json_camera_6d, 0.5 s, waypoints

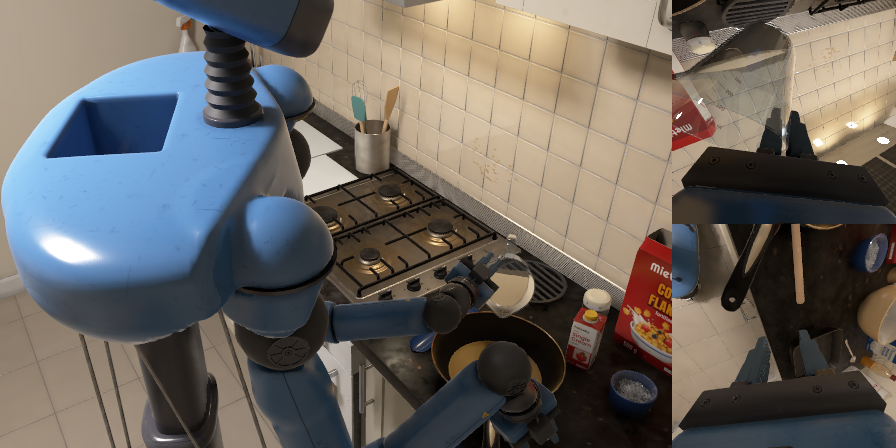R 327 357 1054, 40 69 61, 78 -60 17, 42. L 339 84 1417, 60 -41 69, -71 -66 23, 12. Base. Camera 1066, -2 -84 -55
{"right": {"position": [0.327, 0.357, 1.054], "rotation": [-0.483, -0.407, 0.776, 0.779, -0.604, 0.168], "gripper": 0.042}, "left": {"position": [0.339, 0.084, 1.417], "rotation": [-0.364, 0.632, 0.684, -0.715, -0.661, 0.229], "gripper": 0.012}, "base": [0.000, 0.000, 0.000]}

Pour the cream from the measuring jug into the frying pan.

{"right": {"position": [0.327, 0.357, 1.053], "rotation": [-0.483, -0.405, 0.776, 0.778, -0.605, 0.169], "gripper": 0.042}, "left": {"position": [0.334, 0.090, 1.405], "rotation": [-0.322, 0.543, 0.776, -0.738, -0.657, 0.154], "gripper": 0.000}, "base": [0.000, 0.000, 0.000]}
